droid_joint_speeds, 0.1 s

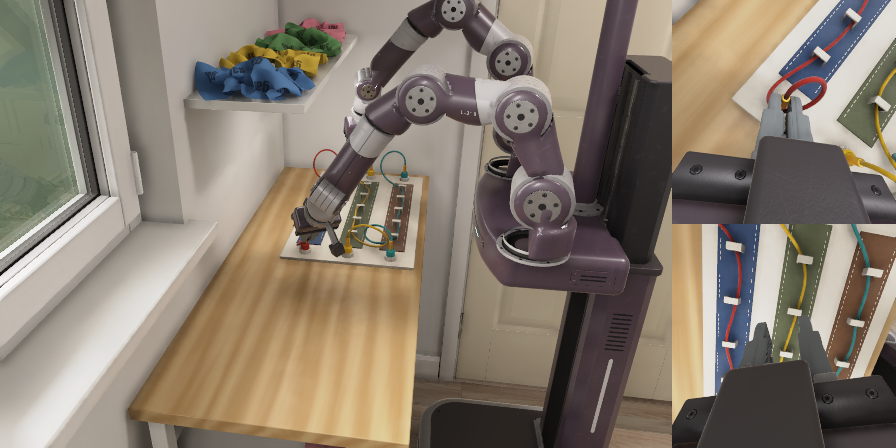R joints 10 13 25 102 -24 34 80, 436 -311 130, 9 -25 -96, -94 -33 0, 30. L joints -8 20 54 74 86 33 -130, 521 4 62, 33 -59 -73, -87 -49 0, 8. Torso joints 653. Base. Camera 271 1200 713, 13 -88 -46, -99 -15 0

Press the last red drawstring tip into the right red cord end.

[0.00, -0.01, 0.00, 0.01, 0.00, 0.00, 0.00, 0.68, 0.00, -0.06, -0.06, 0.07, -0.07, 0.00, 0.09, 1.00, 0.000, 0.000, 0.000, 0.00]
